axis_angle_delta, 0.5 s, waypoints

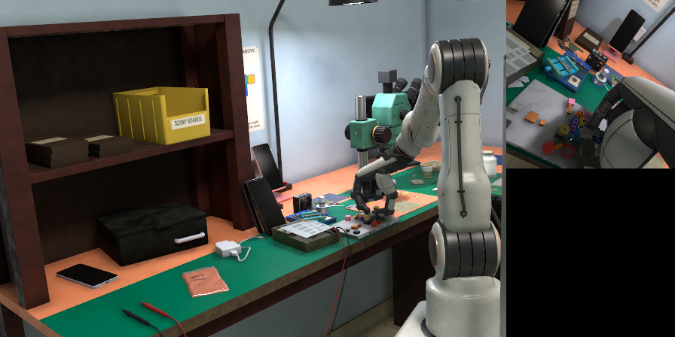R 393 -389 20, 4 3 -100, 94 -34 2, 9, tips 24 44 155, 25 88 157, 9 62 90, -14 60 81, -31 59 73. Camera -201 1183 560, 52 -83 -22, -86 -51 -8

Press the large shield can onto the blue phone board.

position: 0.2 -0.1 0.8; rotation: -0.19 -0.23 -0.95 1.6; gripper: 1.1; thumb: 0.0 0.0 0.0; index: -0.1 0.2 0.0; middle: 0.0 -0.1 1.3; ring: 0.0 -0.3 1.0; little: 0.1 -0.3 0.8
